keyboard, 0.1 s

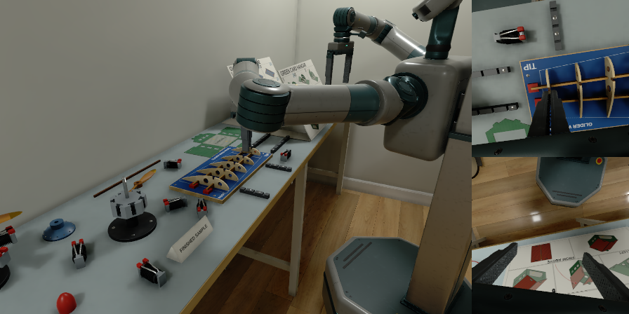R 437 245 1346, 0 100 0, -75 0 -66, 128. L 28 390 972, 0 100 0, -48 0 -88, 3. Base. Camera 433, -1 40 92, 100 2 0

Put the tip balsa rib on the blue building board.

L> f2 x3
